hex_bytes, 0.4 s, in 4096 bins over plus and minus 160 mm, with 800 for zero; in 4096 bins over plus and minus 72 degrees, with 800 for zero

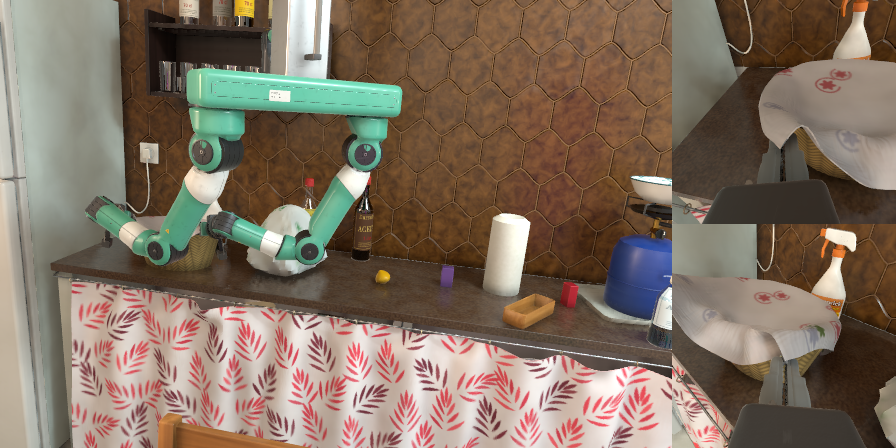R -388 434 1499, -45 34 82, 88 0 48, 2. L -638 433 1528, -6 41 91, 100 0 7, 2. Base. Camera 602, 2 25 97, 100 -7 0

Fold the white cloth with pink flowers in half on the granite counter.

A0A801741800800800FDFA017FC71E800800800FF2800800800
